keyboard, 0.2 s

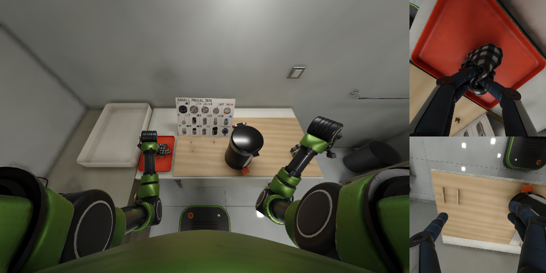R 499 607 300, 7 100 6, -98 8 -20, 109, tips 0 -64 146, 12 62 147, -12 63 147. L -329 829 428, 0 100 0, -57 0 82, 0, tips 0 6 145, 12 -6 147, -12 -7 147. Base. Head 0 58. Camera 1762, 0 85 53, 100 0 0

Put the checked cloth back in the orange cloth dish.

L> f16 s1
